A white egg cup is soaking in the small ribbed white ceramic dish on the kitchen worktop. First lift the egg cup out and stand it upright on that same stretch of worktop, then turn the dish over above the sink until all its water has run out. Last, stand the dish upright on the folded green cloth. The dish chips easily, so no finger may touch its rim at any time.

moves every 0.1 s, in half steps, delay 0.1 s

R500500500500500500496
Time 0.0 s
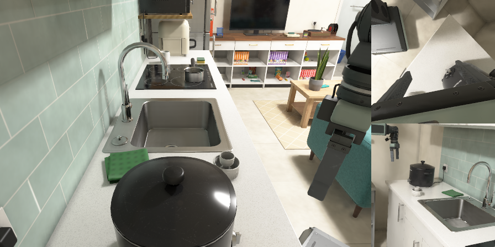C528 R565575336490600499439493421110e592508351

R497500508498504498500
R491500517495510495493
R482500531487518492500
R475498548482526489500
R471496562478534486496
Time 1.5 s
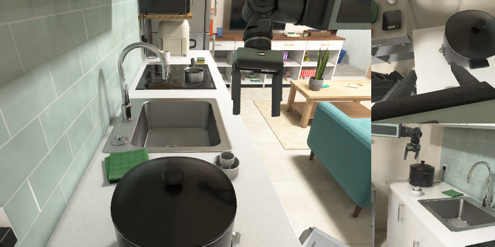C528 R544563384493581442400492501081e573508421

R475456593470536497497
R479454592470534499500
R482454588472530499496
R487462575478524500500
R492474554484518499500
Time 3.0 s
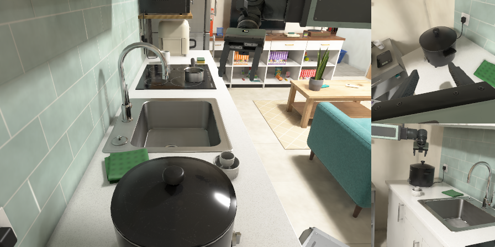C528 R538552412471560426407500536074e580510453

R500546500e500542498
R500552500e499544496
R500554500e499544496
R500552500e500542498
R500550500e500544498
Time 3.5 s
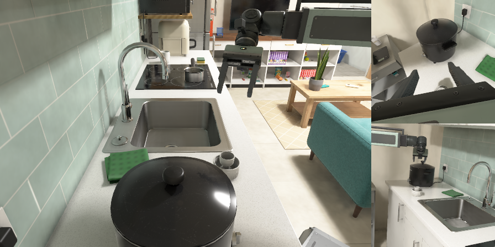C528 R538565412472562427407500536074e580522453

R500550500e500544498
R500548500e500544500
R500546500e500542500
R500548500e500542500
R500548500e500544500
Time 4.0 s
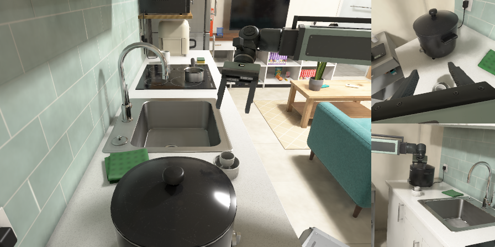C528 R538577412472562427407500536074e580535452

R500550500e500542498
R500550500e500544498
R500548500e500544500
R500548500e502544500
R500550500e500544500
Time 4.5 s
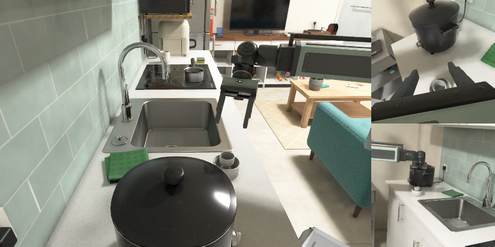C528 R538590412472562427407500536074e579547452

R500548500e500542500
R500548500e502542500
R502550502e502544500
R500548500e502544500
R500544500e502544500
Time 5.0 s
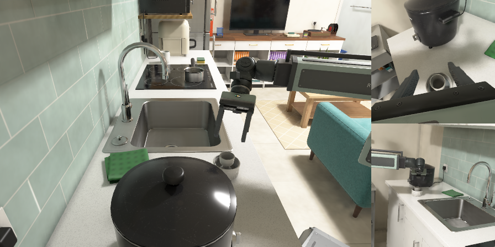C528 R538602412472562427407500536074e580560452

R500536500e503542505
R500526500e504532503
R500514500e502516500
hold
hold
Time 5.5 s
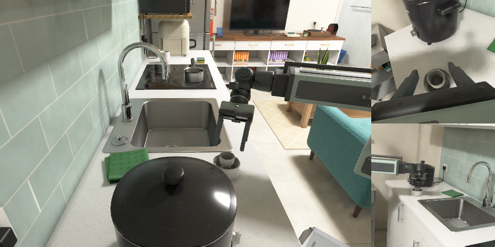C528 R538610412471560426407500536074e580569453

R500512502507500497500
R500524502513500496500
R498534498518500493500
R497538495522502492500
R495536493519502493500
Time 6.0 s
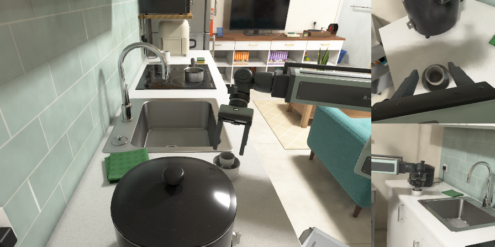C528 R537615412474569432407500536074e578569450

R499526496515500495500
R500514498509500496500
R500506500
hold
R500500500500500500464
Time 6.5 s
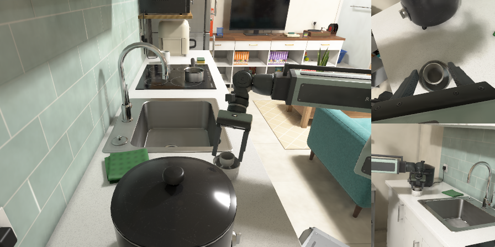C528 R537620411476576439407500537074e576569445

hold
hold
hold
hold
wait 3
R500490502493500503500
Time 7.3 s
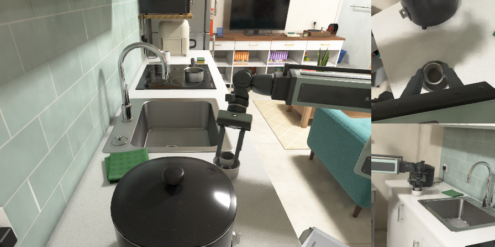C528 R537620411476576439407500537048e576569445

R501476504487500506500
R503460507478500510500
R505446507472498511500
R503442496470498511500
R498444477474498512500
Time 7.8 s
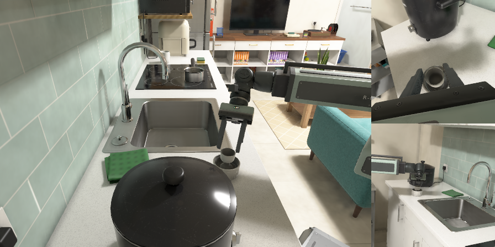C528 R538609412471560425407500536050e580569453

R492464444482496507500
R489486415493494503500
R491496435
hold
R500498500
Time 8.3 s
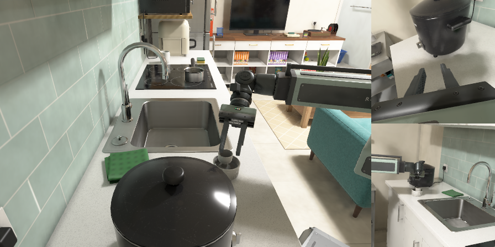C528 R536605398472553420406499533038e578569445

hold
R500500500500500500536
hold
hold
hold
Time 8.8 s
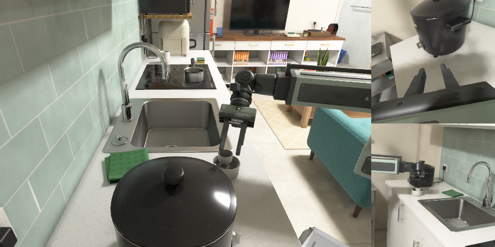C528 R536605398472553420406499533039e578569445

hold
hold
hold
R501502508502500500500
R500508520504502499500
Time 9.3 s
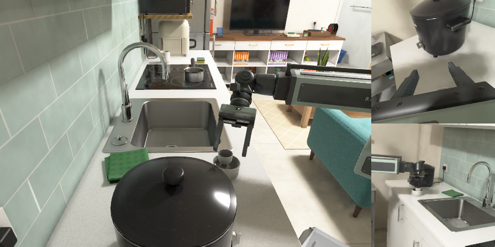C528 R536605399471553420406499533074e578569445

R502516537507502495500
R505524554511502494500
R503530562515504495500
R503534563518504493500
R502538543520502491500
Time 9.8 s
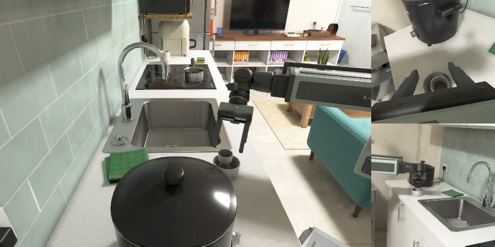C528 R536610412472562427407500536074e578569451

R499540516522500492500
R498538498522500492500
R497530495518500493500
R498520498511500496500
hold
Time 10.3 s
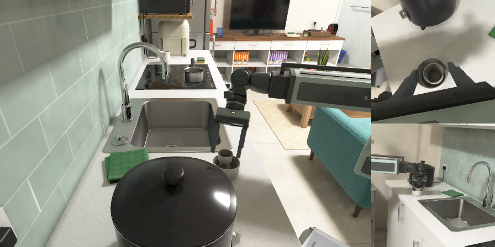C528 R536619415476575439407500536074e575569449

R500502498502500500500
R500500500500500500464
R500500500
hold
hold
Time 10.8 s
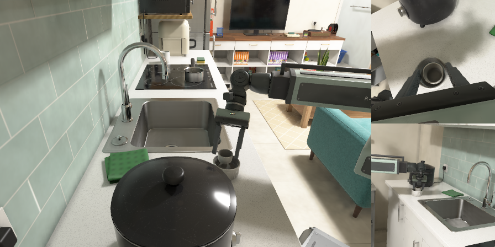C528 R536620415477576440407500536049e575569448

hold
hold
R502490500493500503500
R504476501487500506500
R504460503476500508500
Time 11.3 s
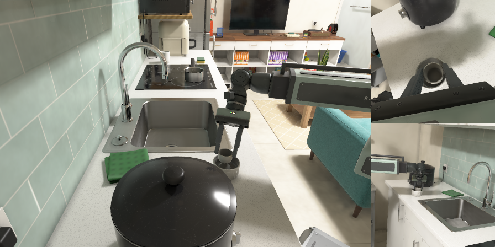C528 R536618415476574437407500536048e576569448

R504446501470500511500
R504440489469500513500
R502444468474498512500
R493466436483496505500
R488488410494496501500
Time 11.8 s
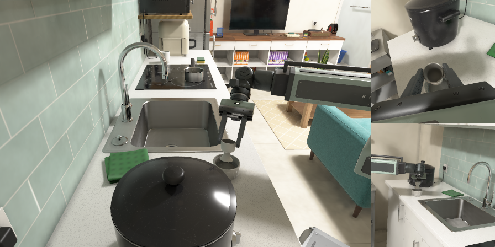C528 R537605410470554422406500535048e580569454

R485498400500496500500
R487502402502494500500
R489518415509494497500
R490536429519496495500
R494550454526498492500
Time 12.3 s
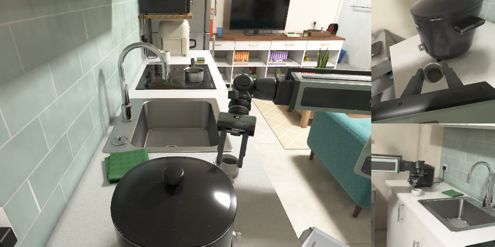C528 R533608385475558422405500531048e575569434

R496556479530500489500
R497550491528500491500
R497540493523500494500
R499528496517500495500
R500518500511500496500
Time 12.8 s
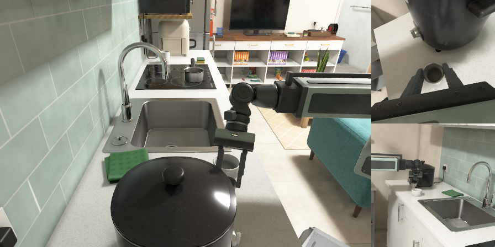C528 R532620380481577439405500530048e570569420

R500508500506500499500
R500502500
hold
hold
R500500500500500500524
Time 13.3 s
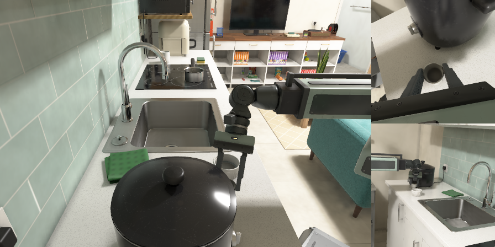C528 R532622379481579442405500530048e569569417

hold
hold
hold
hold
hold
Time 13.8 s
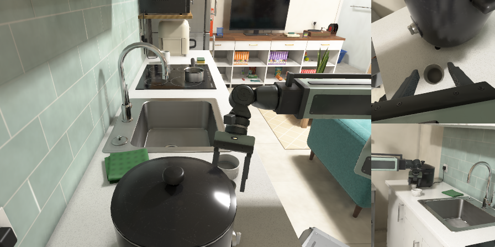C528 R532622379481579442405500530072e569569417

R501494504496500499503
R503486509489500502500
R505470517482502507506
R508454524474502510500
R513448543470502509507
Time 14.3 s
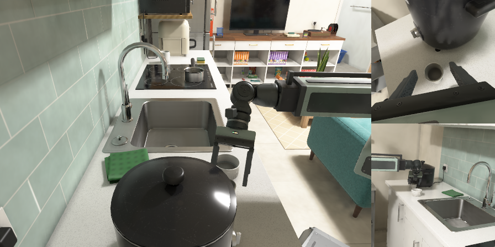C528 R533617382478572434405500531081e571569422

R517450566472502507500
R519456585477502506508
R520464593482502507500
R520468595485504505507
R521468597485504505500
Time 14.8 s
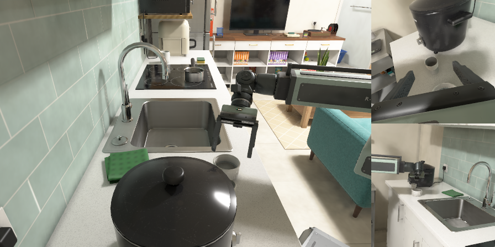C528 R538606403472555421406500533103e579569445

R520468593485504505505
R519470585487502504500
R516476568489502502500
R510484546493502503500
R506492525
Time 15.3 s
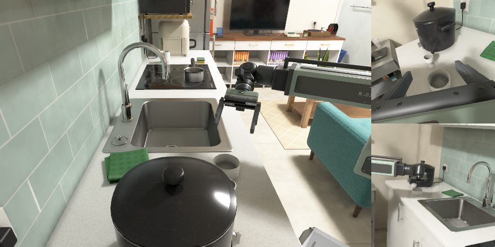C528 R543598425468544416407500536108e586569468

R502496511498500500500
R500498502
hold
hold
R500504500
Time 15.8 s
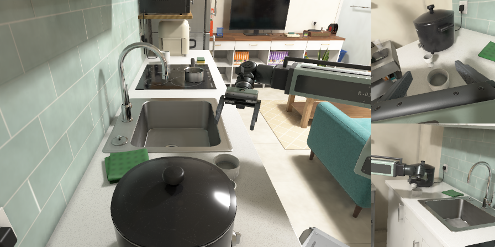C528 R543597427467543416407501536108e586569471

R500514500e500514500
R500526500e500526500
R500540500e500536498
R500552500e498542498
R500556500e499544496
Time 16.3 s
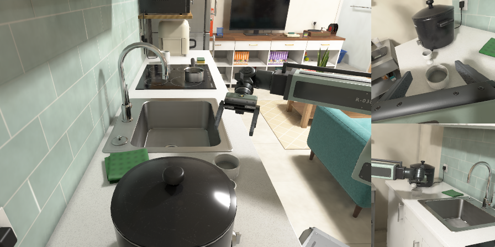C528 R543604427467543416407501536108e586574471

R500554500e498544498
R500552500e498542498
R500546500e500542500
R500548500e500542498
R500548500e500544498
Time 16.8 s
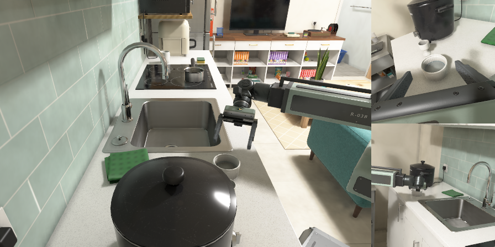C528 R543618427468544416407501536108e586587470

R500548500e500544498
R500548500e500542500
R500540500e502544500
R500528500e502534502
hold
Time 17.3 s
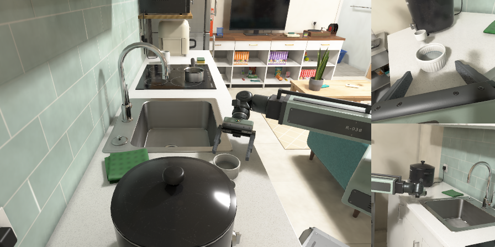C528 R543629427467543416407501536108e586599471

hold
hold
hold
hold
R496500489
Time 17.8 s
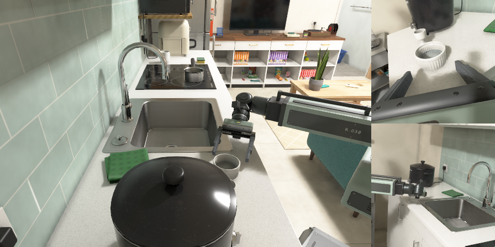C528 R543630427467543416407501536108e586601471

R492500478
R486502465502500500500
R483502458
R483504456502500500500
R486506463502500500500
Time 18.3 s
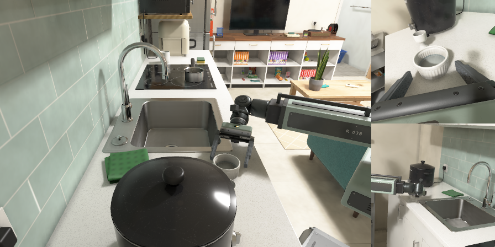C528 R540631419467543416407500536108e584601465

R490506474504500499500
R493506482
R496504491
hold
hold
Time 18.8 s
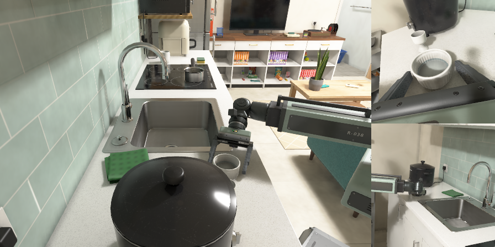C528 R538632413468546417407500536108e582601459

R500500500500500500495
hold
hold
hold
R500500500500500500495
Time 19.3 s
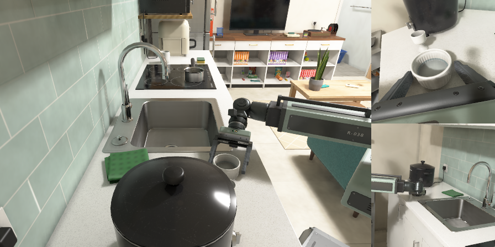C528 R538632413468546417407500536103e582601459

hold
R500500500500500500495
hold
R502498500500500500495
hold
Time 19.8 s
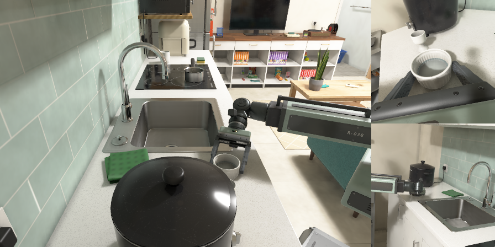C528 R538632413468546417407500536088e582601459

R500500500500500500495
hold
R500500500500500500495
hold
hold
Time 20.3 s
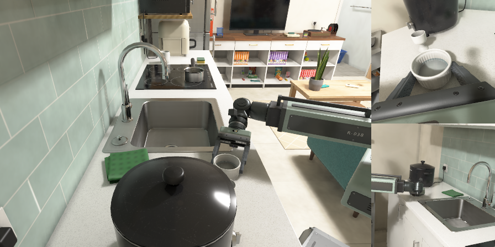C528 R538632413468546417407500536087e582601459

R500496500
R500484500e500484500
R500472500e500474500
R500472500e500472500
R500482500e500484500
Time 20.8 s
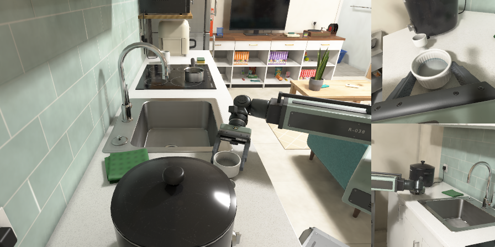C528 R538628413468546417407500536087e582598459

hold
hold
R494494511498506502500
R488486524493512503500
R480478545491520504500
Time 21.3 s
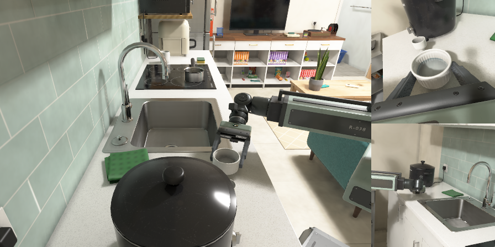C528 R537626415465545418408500539087e582596459

R471474562489528506500
R459480582491538504500
R451490595495546503500
R449496601500550502500
R449498605500550502500
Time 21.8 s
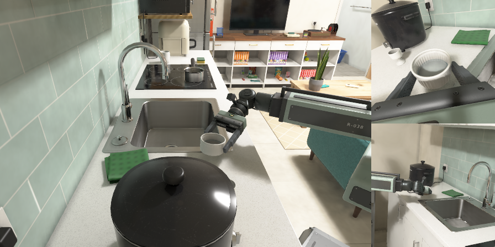C528 R526622436438538431426500567087e588596468

R449498605500550500500
R447500604500550500500
R447500602500550500500
R449498605500552500500
R449498605502552500500
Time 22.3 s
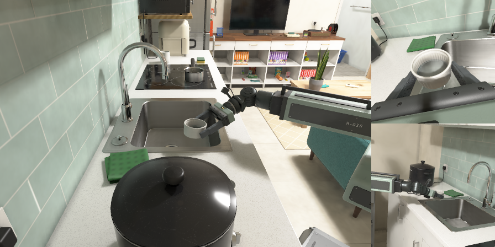C528 R512622464414539467464501593087e590596473

R450498599500550500500
R457496584488546500500
R468492563473542501500
R481488539463536503500
R493488517454528506500
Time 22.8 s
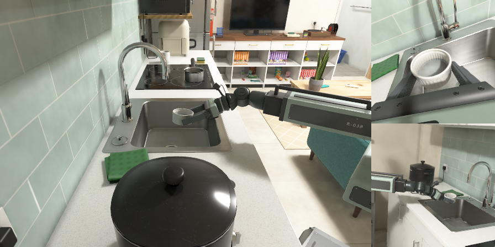C528 R501621487407537500506514599087e584596473

R499486504448522507500
R500486500446520507500
R500488500448518507500
R500486498448518507500
R500486500448518509500
